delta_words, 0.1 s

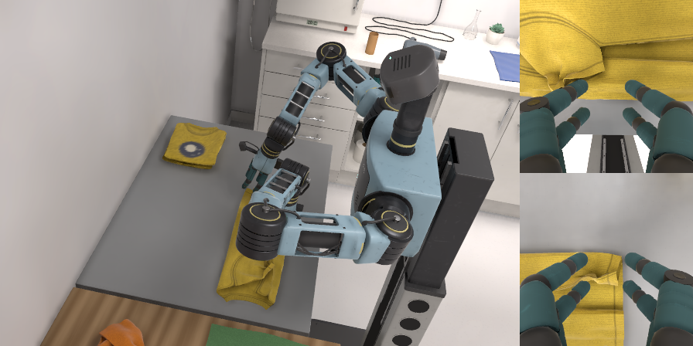R 83 1086 1250, -30 95 6, 18 0 98, 39, tips 19 -28 131, 19 28 131, -19 28 131, -19 -28 131. L 151 1067 1016, -7 100 1, 18 1 98, 39, tips 19 28 131, 19 -28 131, -19 -28 131, -19 28 132. Base. Camera 1152, 6 64 76, 100 -10 0

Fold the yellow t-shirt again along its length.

R down 2 away 1 tipnear 1 tipright 4 open 1t500500500i500500500m500500500r500500500 L right 15 down 1 away 35 tipright 1 close 1t500500500i500500500m500500500r500500500 B500500500
